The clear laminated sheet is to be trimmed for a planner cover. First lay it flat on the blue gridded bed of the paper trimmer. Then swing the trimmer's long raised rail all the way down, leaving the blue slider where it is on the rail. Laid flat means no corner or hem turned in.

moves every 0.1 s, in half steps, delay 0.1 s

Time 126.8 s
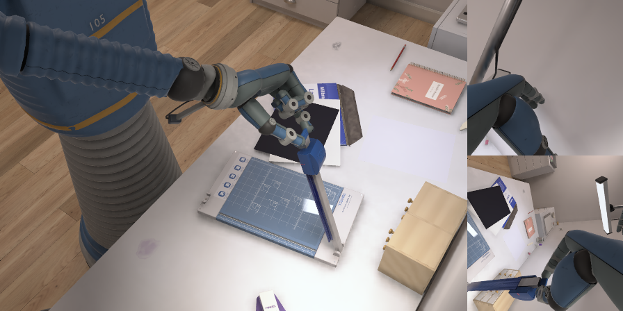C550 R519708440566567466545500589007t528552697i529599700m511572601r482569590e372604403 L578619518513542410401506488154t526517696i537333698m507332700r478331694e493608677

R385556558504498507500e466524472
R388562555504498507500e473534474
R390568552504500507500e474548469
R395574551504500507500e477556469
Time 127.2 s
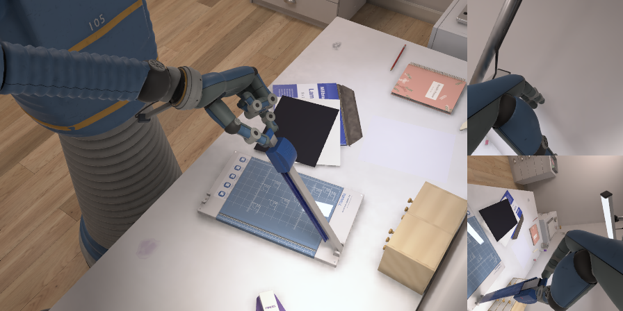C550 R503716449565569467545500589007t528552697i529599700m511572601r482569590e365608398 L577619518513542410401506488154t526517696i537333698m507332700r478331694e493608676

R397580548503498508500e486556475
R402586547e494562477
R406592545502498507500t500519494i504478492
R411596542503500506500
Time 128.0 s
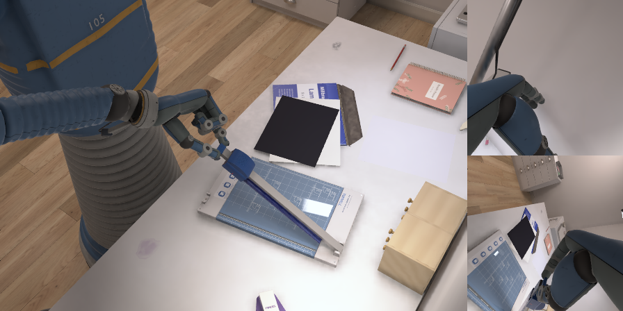C550 R473746464561573469546500589007t527553697i529599700m511572602r482569590e358635388 L578619518513542410401506488154t526517696i537333698m507332700r478331694e494608676

R435620529503498506500e496612493 Le507494487
R441624526502498507500e496612496
R447628523502498507500
R452630520503498506500
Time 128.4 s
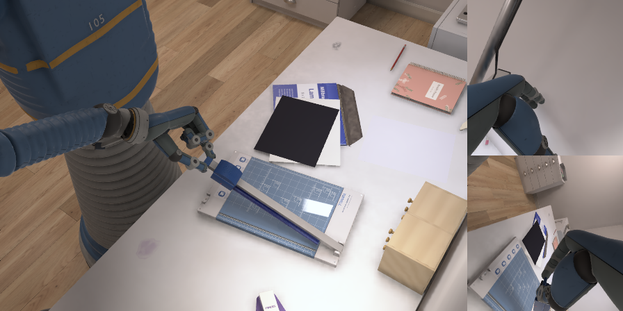C550 R462766469559575470545500589007t527553697i529599700m511572602r482569590e356654386 L577618518514542410401506488154t526517696i537333698m507332700r478331694e494608676

R459630516503498506500e494608511
R465630513503498506500e493606516
R472626509503498506500
R477612506
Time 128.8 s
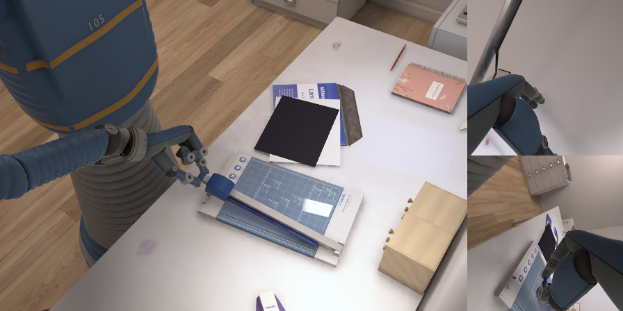C550 R456788473557577471545500589007t527553697i529599700m511572602r482569590e355673387 L577619518514542410401506488154t526517696i537333698m507332700r478331694e494608676

R483594503
R487570502501498504500
R490552499
R493540499e502528510
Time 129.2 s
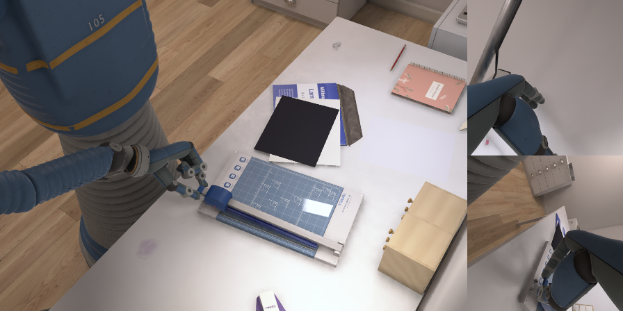C550 R454805474556578472545500589007t527553697i529599700m511572602r482569590e354686390 L578619518514542410401506488154t526517696i537333698m507332700r478331694e494608676

R493534499e499528510
R493526499e499520507
Re504508504
hold
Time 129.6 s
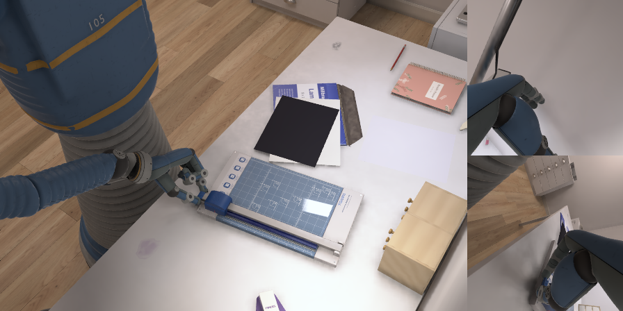C550 R453811474555579472545500589007t527552697i529599699m511572602r482569590e353691392 L578619518514542410401506488154t526517696i537333698m507332700r478331694e494608676

hold
hold
hold
Rt501509498i502489497
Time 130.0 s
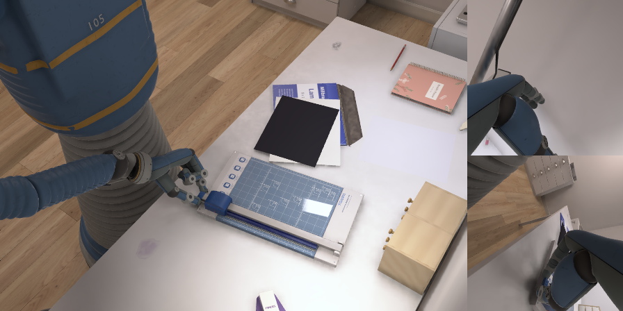C550 R453811474555578472545500589007t526552697i529599699m511572602r482569590e353691392 L578619518514542410401506488154t526517696i537333698m507332700r478331694e494608676

Rt500501500i500499500
Rt500498500i500501500
Rt500497500i500503500
Rt501497500i500503500
Rt501492500i499508500m500500503r500498504
Rt500483501i497516500m500501507r500497509
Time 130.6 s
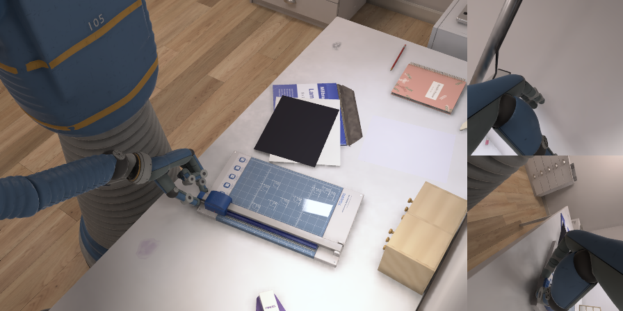C550 R453812474555579472545500590012t526549697i529602700m511572602r482569590e353691392 L577619518514542410401506488154t526517696i537333698m507332700r478331694e494608676

Rt500483501i498515500m499499509r500496511
Ri499512500m499500509r500498510
Rt500493500m500499505r500499507
Rt500498500i500501500m500500503
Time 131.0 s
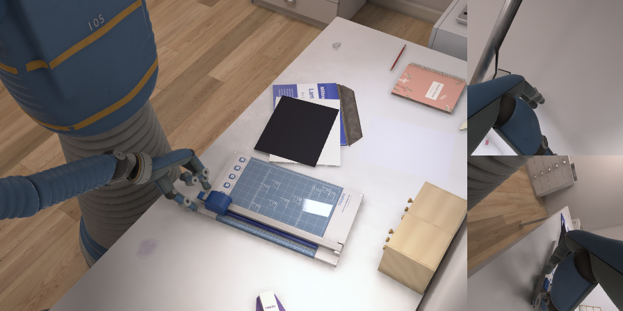C550 R453812474555579472544500590038t526531698i527620700m511571612r482565603e353691392 L577619518514542410401506488154t526517696i537333698m507332700r478331694e494608676

Rm500500504r500500502
Rm500499507r500500501
R497496500i499500500r500500501
R489484503t500496500i499504500m500500503
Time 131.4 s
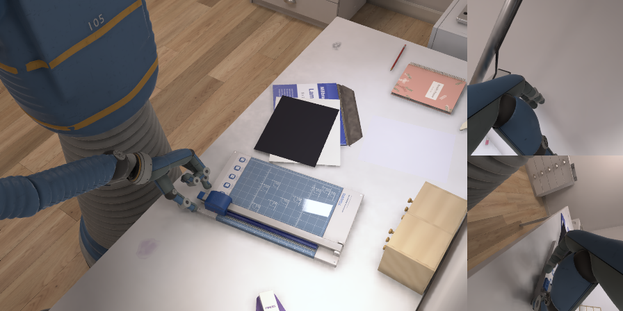C550 R453812474555579472544500590040t526530698i527620700m511571616r482565606e353691392 L578619518514542410401506488154t526517696i537333698m507332700r478331694e494608676

R476464510i499505500m500500501
R461438518i500503500
R448412525
R442398528e486436478
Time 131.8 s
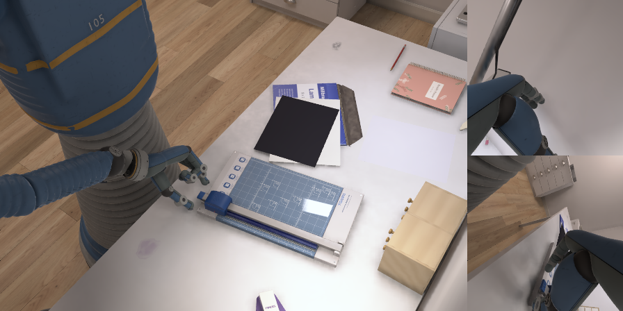C550 R450807475555579473544500590045t526526698i526624700m511570620r482565606e352688390 L578619518514542410401506488154t526517696i537333698m507332700r478331694e494608676

R444390529e484434479
R449398526
R461412520
R470438513
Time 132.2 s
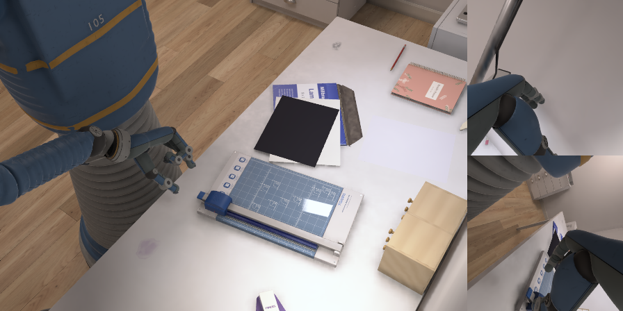C550 R441790479556578473544500590045t526526698i526624700m511570620r482565606e348678387 L577619518514542410401506488154t526517696i537333698m507332700r478331694e494608676

R482466507
hold
R497496500
hold
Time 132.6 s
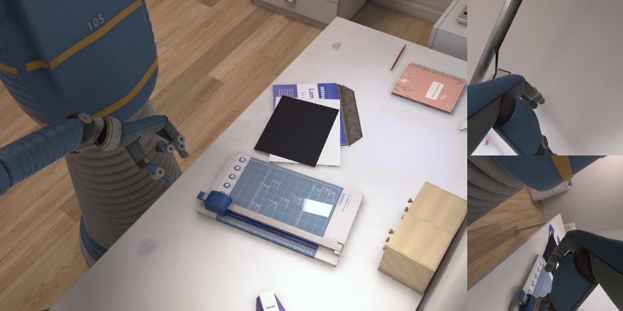C550 R438782481555579472544500590045t526526698i526624700m511570620r482565606e347673385 L578619518514542410401506488154t526517696i537333698m507332700r478331694e494608676

hold
hold
hold
R499498501
R501498501
